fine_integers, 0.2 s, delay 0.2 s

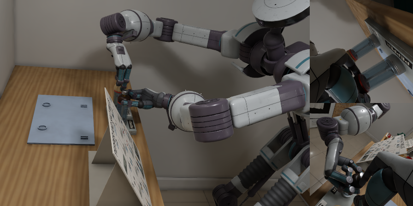R 659 -220 182, 0 -1 -100, -6 100 -1, 16, tips 21 31 153, 23 79 154, 9 55 93. L 653 -177 137, 100 0 0, 0 100 1, 26, tips 23 -26 153, 23 -89 155, 8 -56 79. Base. Camera 1065 1231 809, -33 -85 -42, -94 30 13
65871,-22022,18191,-867,31381,-103,1570,2145,3096,15310,2331,7947,15379,874,5466,9319,65328,-17737,13675,55,15709,46,2617,2256,-2628,15275,2318,-8945,15473,849,-5624,7868,0,0,0

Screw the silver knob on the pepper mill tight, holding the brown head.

64825,-21522,18096,-955,31398,-105,1971,2125,3063,15324,2142,8880,15518,871,5464,9346,65477,-17804,13506,69,15728,76,1129,2659,-5773,14380,2710,-5892,14617,851,-5635,7870,8,9,2
